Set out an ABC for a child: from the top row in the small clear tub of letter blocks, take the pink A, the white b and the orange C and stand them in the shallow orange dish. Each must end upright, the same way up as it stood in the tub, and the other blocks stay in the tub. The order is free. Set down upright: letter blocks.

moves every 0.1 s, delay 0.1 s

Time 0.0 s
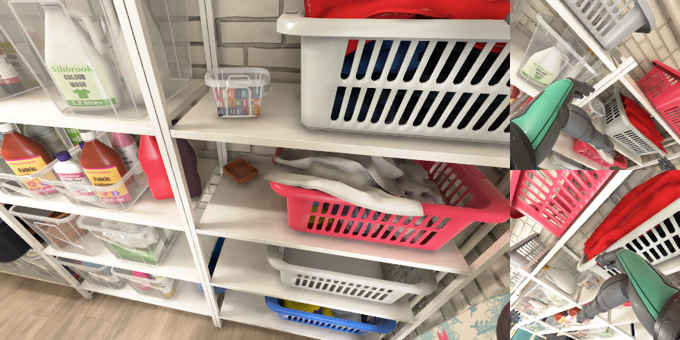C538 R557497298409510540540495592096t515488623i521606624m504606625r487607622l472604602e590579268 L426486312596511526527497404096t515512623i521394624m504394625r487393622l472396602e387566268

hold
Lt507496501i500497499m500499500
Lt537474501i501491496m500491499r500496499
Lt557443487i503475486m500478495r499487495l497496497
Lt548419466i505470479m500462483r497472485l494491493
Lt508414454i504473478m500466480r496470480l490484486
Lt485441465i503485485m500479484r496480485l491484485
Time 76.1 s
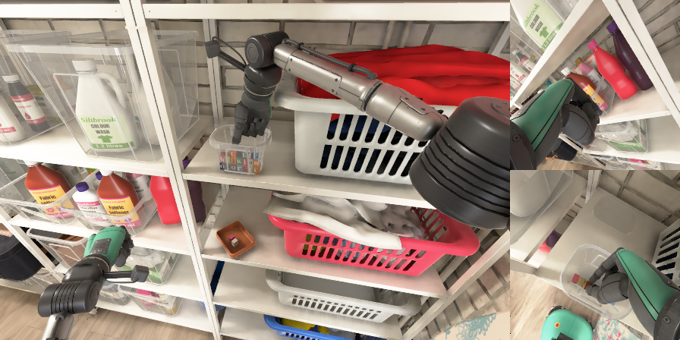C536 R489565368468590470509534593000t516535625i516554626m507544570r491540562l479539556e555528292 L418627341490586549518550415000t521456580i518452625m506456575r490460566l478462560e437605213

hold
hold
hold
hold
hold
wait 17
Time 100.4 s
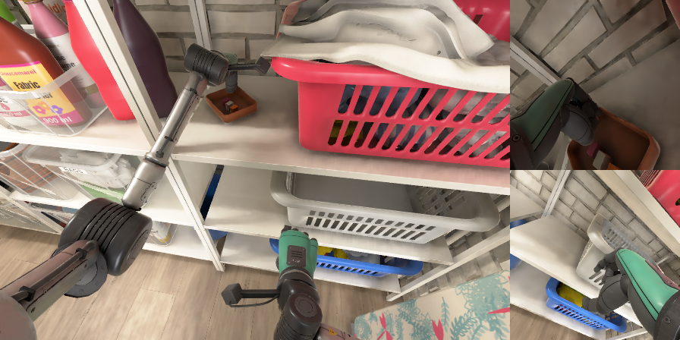C549 R515630301505594534516466593036t514512624i515582625m506544574r490540566l478539560e587596225 L483579397501592539497539408000t521456580i518452625m506456575r490460566l478462560e442578287

L503499525502498500500e505479514
L503499522e507481512
L502500520501499500500
L502500518501499500500
L502500516501499500500
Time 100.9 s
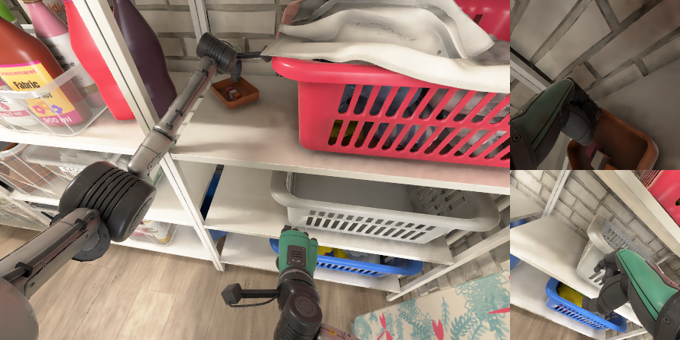C549 R515630301505594534516466593036t514512624i515582625m506544574r490540566l478539560e587596225 L484579410500591540500540409000t521456580i518452625m506456575r490460566l478462560e446567295

L502500515
L501499514502499500500
L501499511
L500500506
L500500502
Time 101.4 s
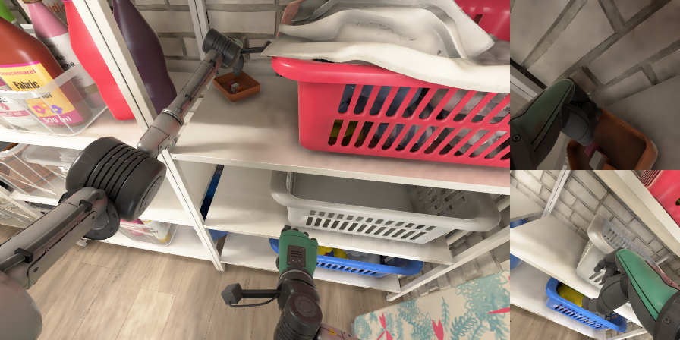C549 R515630301505594534516466593036t514512624i515582625m506544574r490540566l478539560e587596225 L484579418499591542501542409000t521456580i518452625m506456575r490460566l478462560e452559298

hold
hold
L500493497
L500487493
L500483485
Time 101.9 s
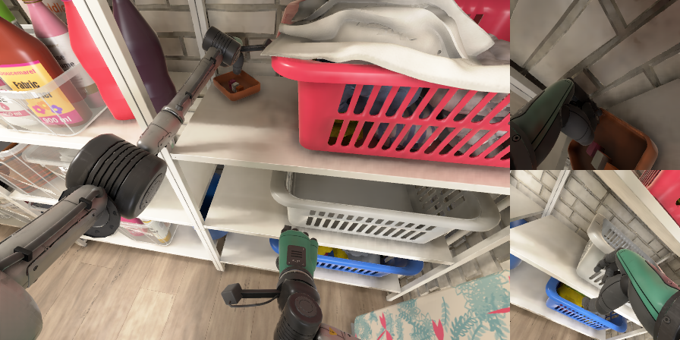C549 R515630301505594533516466593036t514512624i515582625m506544574r490540566l478539560e587596225 L484577418499591542501542409000t521456580i518452625m506456575r490460566l478462560e452558298

L499483476
L497488467500501500500e474523489
L495495459500503500500e468527484
L493500451499506500500e466530479
L492501447499508499500e465529475
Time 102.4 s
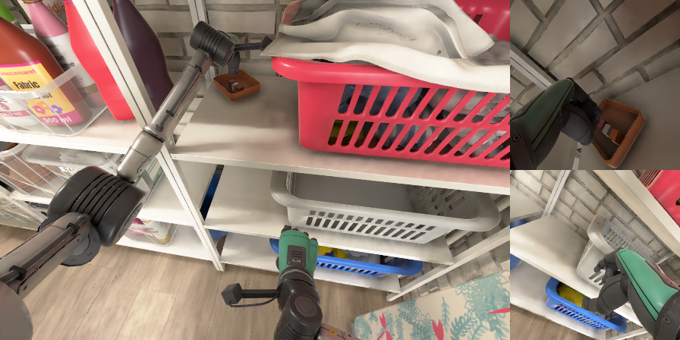C549 R515630301505594533516466593036t514512624i515582625m506544574r490540566l478539560e587596225 L483572401500590543498543410000t521456580i518452625m506456575r490460566l478462560e441569293

L491502445499507500500
L491503446499505500500
L492505446498503500500
L492507446498502500500
L492507448498501500500
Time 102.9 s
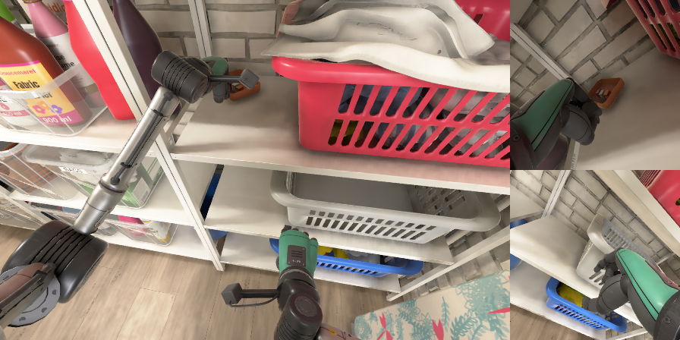C549 R515630301505594533516466593036t514512624i515582625m506544574r490540566l478539560e587596225 L479573371505591542490542410000t521456580i518452625m506456575r490460566l478462560e424583278

L493505451498500501500e479508475
L494503453498498501500e483506478
L496503455498495500500e489507480
L496502457498493500500
L497501461498493500500
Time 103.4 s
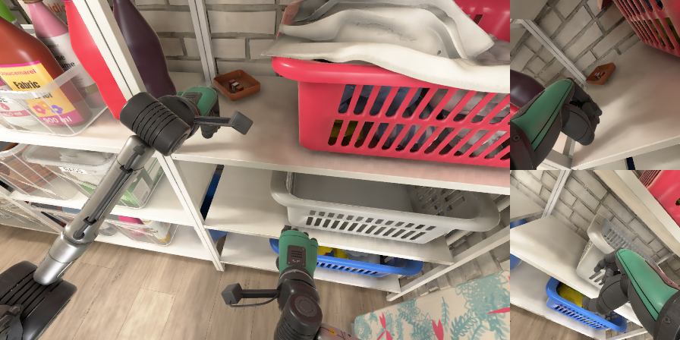C549 R515630301505594533516466593036t514512624i515582625m506544574r490540566l478539560e587596225 L476576345503591540493541409000t521456580i518452625m506456575r490460566l478462560e414588264

L498501476
L500500492499498500500
R500500500 L500500500
hold
hold
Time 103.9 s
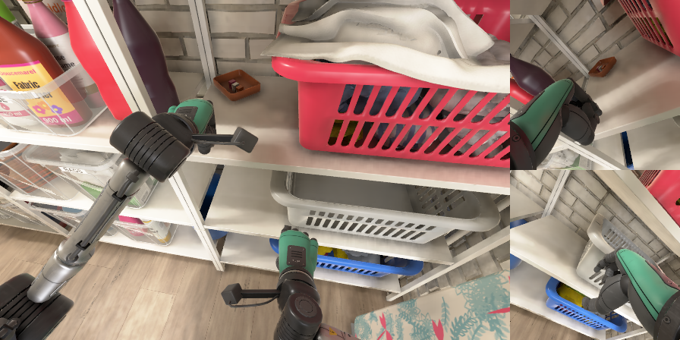C549 R515630301505594533516466593036t514512624i515582625m506544574r490540566l478539560e587596225 L476576337501592539499539408000t521456580i518452625m506456575r490460566l478462560e414590260

R500495500e495500490 L500495499e504499498
R500487501501500500500e489496479 L500488499e509495494
R499480500e486488475 L500480499501500500500e511487491
R499476499501500500500e485483476 L500476499e511482490
R499472500e485482477 L500473499e512481493
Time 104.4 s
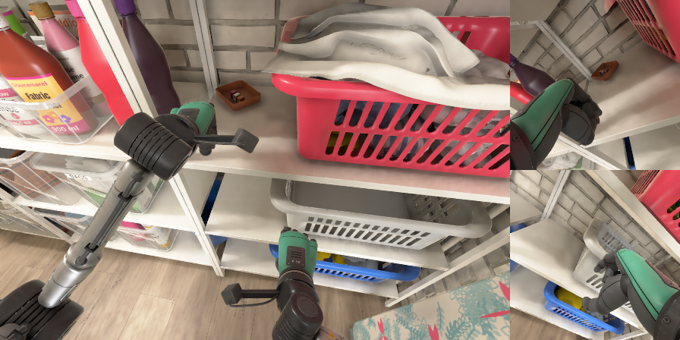C547 R515630304505594534517465592036t514512624i515582625m506544574r490540566l478539560e583601221 L476576340501592540498540408000t521456580i518452625m506456575r490460566l478462560e418594262

R500475500e486482480 L500475499e510481494
R500479500e489481484 L500479500e507480493
R500481500e490480487 L500481500e505480492
R500480500e491480488 L500481500e505480492
R500480500e490480488 L500481500e505480493
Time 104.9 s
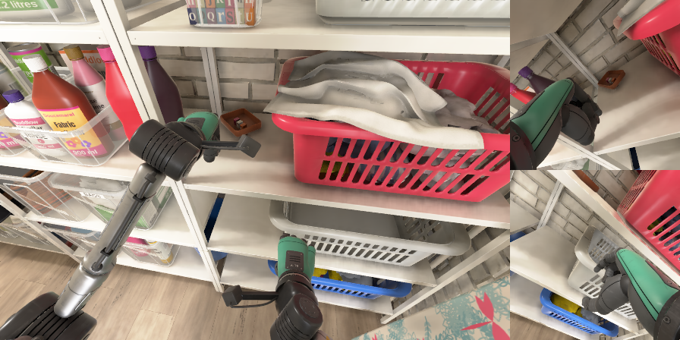C544 R517632311506594534517465592036t514512624i515582625m506544574r490540566l478539560e577605217 L478578346501592540498540408000t521456580i518452625m506456575r490460566l478462560e424598264

R500480500e489481488 L500480500e506480494
R500481500e490481488 L500481500e506481493
R499480500e489481488 L500481500e507481493
R499481500e488481487 L500481500e507481493
R499482499e486481486 L500483500499500500500e508482493
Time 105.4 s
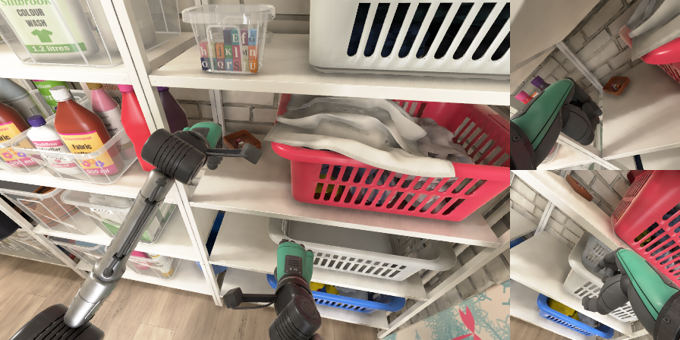C541 R518634316506594534517465592036t514512624i515582625m506544574r490540566l478539560e572608216 L479580351501592540498540408000t521456580i518452625m506456575r490460566l478462560e428600266

R500486499e485481485 L500487500e507483490
R500491500e484486485 L500493500e507489490
R500498500e487495489 Le506497493
Re494501495
L500499501
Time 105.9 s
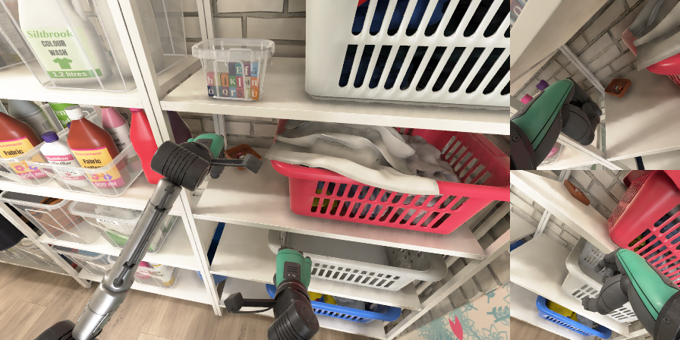C539 R518638318506594534517466592036t514512624i515582625m506544574r490540566l478539560e565608212 L479584354501592539498539408000t521456580i518452625m506456575r490460566l478462560e432602264

hold
hold
L506487484505495501500
L513475469510490501500
L515469466512489501500
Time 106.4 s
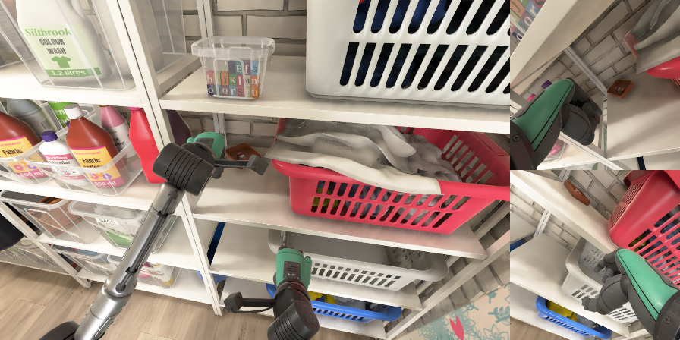C540 R518638318506594534517466592036t514512624i515582625m506544574r490540566l478539560e565608211 L481580350499590544502544410000t521456580i518452625m506456575r490460566l478462560e433602263

L514468470512489502500
L513467477512490502500
L512466483512490502500
L512463489512490503500
L511460492513491504500
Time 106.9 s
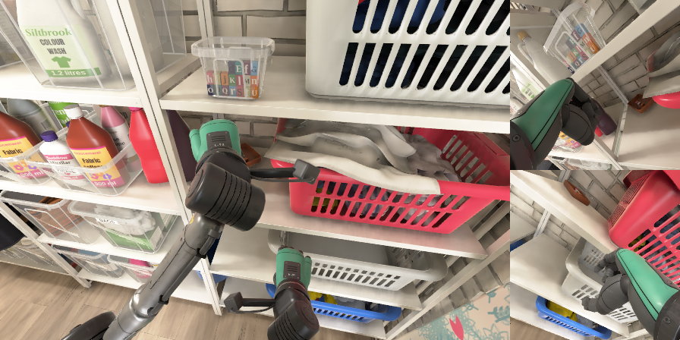C540 R518638318506594534517466592036t514512624i515582625m506544574r490540566l478539560e565608212 L487562338486577562517563425000t521456580i518452625m506456575r490460566l478462560e442602266

L510459494513491504500e519485526
R500499500 L508460496513492504500
L506464499513493504500
L503470505512494505500
L500475518512494505500
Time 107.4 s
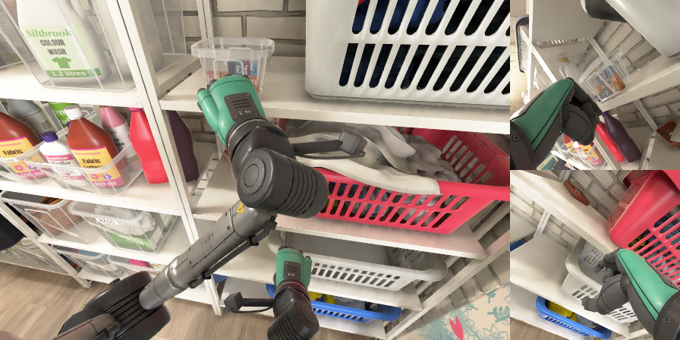C540 R518638318506594534517466592036t514512624i515582625m506544574r490540566l478539560e565608212 L491541337470559575521581445000t521456580i518452625m506456575r490460566l478462560e452595279

L499480528511496505500
L499488520507498503500
L499496507
hold
hold
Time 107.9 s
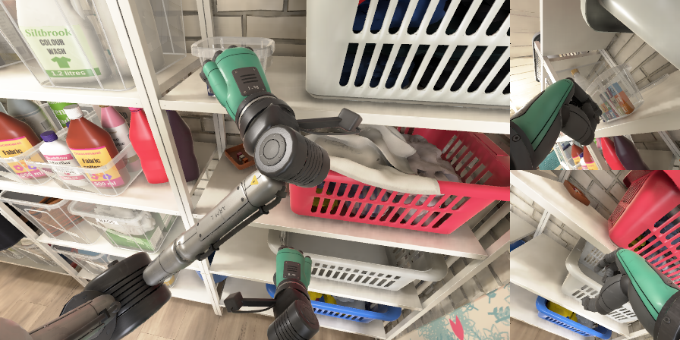C540 R518638318506594534517466592036t514512624i515582625m506544574r490540566l478539560e565608212 L490534345463547580519588457000t521456580i518452625m506456575r490460566l478462560e452591285

hold
hold
L501499506
L501499511e499496505
L502500511
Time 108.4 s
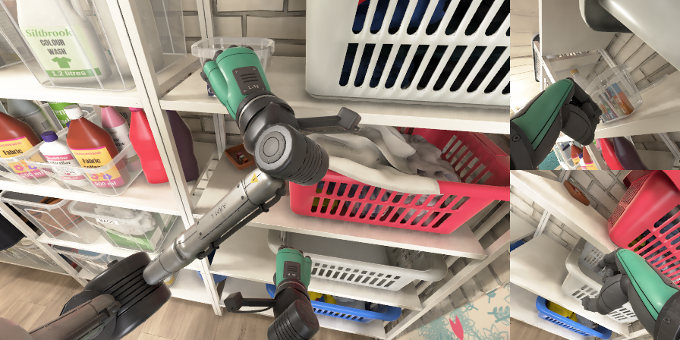C540 R518638318506594534517466592036t514512624i515582625m506544574r490540566l478539560e565608212 L491533347463547580519588457000t521456580i518452625m506456575r490460566l478462560e452591285

L502500510
L501499508
L501499507
L501500508
L501500511i499499500
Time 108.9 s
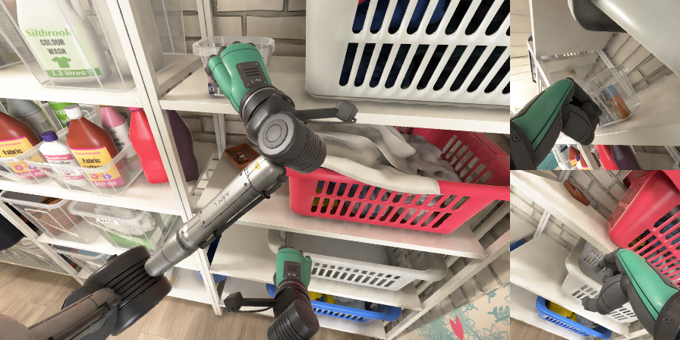C540 R518638318506594534517466592036t514512624i515582625m506544574r490540566l478539560e565608212 L491533352463547580519588457000t521456580i518453624m506456575r490460566l478462560e452589287

L501500512
L501500512
L501500512
L500499512
L500499511i499497501e497494506
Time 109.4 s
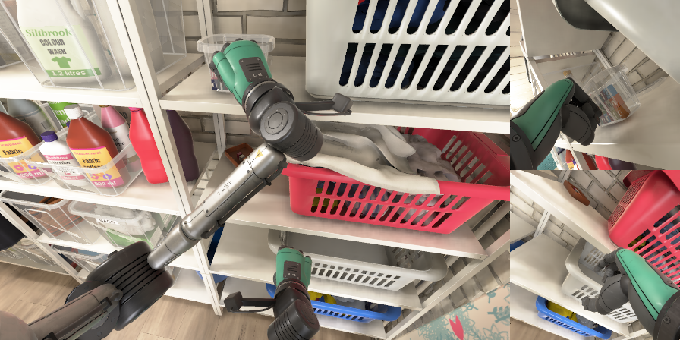C540 R518638318506594534517466592036t514512624i515582625m506544574r490540566l478539560e565608212 L492534358463547580519588457000t521456580i518454624m506456575r490460566l478462560e453588288

L501499509e494492508
L501500508i499496501e494492508
L501500507e495493507
L500500504
Li499496501
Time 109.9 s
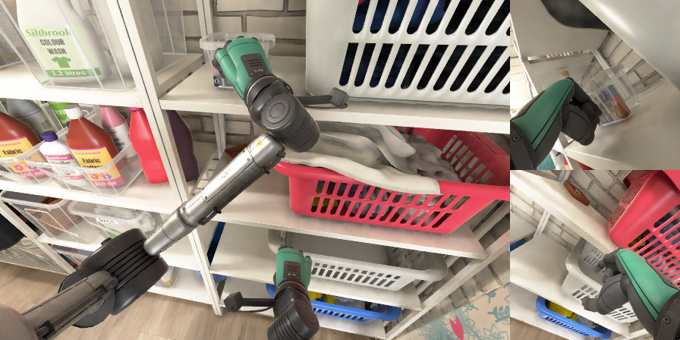C540 R518638318506594534517466592036t514512624i515582625m506544574r490540566l478539560e565608212 L492534363463547580519588457000t521456580i517453624m506456575r490460566l478462560e450584291

hold
Li499497501
L500499497i500498501
L498499485i500499500
L497498471i500501500
L496498463498500499500
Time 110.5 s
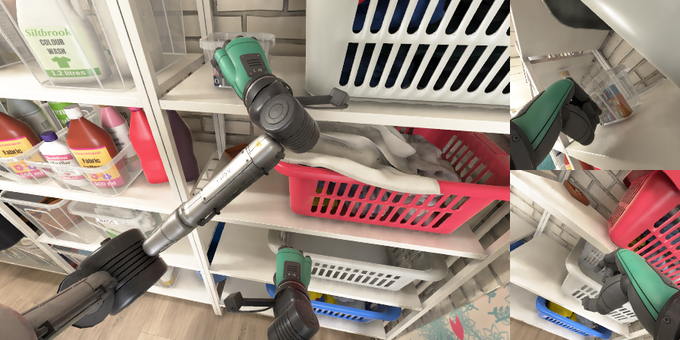C540 R518638318506594534517466592036t514512624i515582625m506544574r490540566l478539560e565608212 L492533360463547580519588457000t521456580i517451625m506456575r490460566l478462560e450585291

L497501460496500498500e502506494
L499510456493502497500
L500520456488504495500
L500528468486505494500
L498533483485505495500
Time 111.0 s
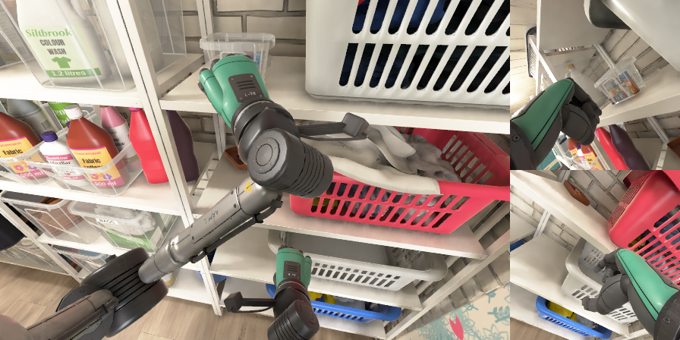C540 R518638318506594534517466592036t514512624i515582625m506544574r490540566l478539560e565608212 L491538338469557576522582447000t521456580i517452625m506456575r490460566l478462560e451590285

L497538493484506495500e493516480
L496541497484507495500e488516478
L496543498486507496500e485516475
L496542499488506496500e483515474
L496541499489505497500e482512474
